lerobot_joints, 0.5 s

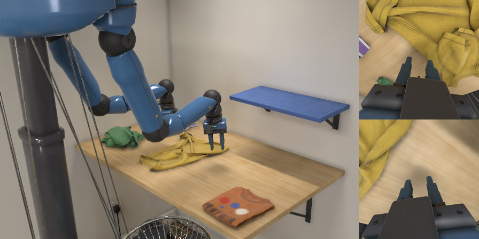R joints -4 15 87 -1 -95 -36, 559 -181 96, 14 0 -99, 64 -77 9, 34. L joints -13 17 84 -2 -100 -35, 534 114 90, 3 3 -100, -74 -67 -4, 34. Torso joints 719. Base. Camera -616 -1298 815, 61 71 -34, 75 -66 -4
{"right_j1.pos": -4.4, "right_j2.pos": 15.4, "right_j3.pos": 87.3, "right_j4.pos": -0.6, "right_j5.pos": -95.0, "right_j6.pos": -35.6, "right_grip.pos": 36, "left_j1.pos": -13.5, "left_j2.pos": 17.0, "left_j3.pos": 84.2, "left_j4.pos": -1.8, "left_j5.pos": -100.0, "left_j6.pos": -35.0, "left_grip.pos": 36, "t1.pos": 719.5, "forward.pos": 0.0, "left.pos": 0.0, "turn_left.pos": 0.0}

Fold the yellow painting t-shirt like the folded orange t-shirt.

{"right_j1.pos": -4.4, "right_j2.pos": 15.4, "right_j3.pos": 87.4, "right_j4.pos": -0.6, "right_j5.pos": -95.0, "right_j6.pos": -35.6, "right_grip.pos": 36, "left_j1.pos": -16.2, "left_j2.pos": 17.1, "left_j3.pos": 83.7, "left_j4.pos": -0.4, "left_j5.pos": -100.8, "left_j6.pos": -10.9, "left_grip.pos": 41, "t1.pos": 719.5, "forward.pos": 0.0, "left.pos": 0.0, "turn_left.pos": 0.0}
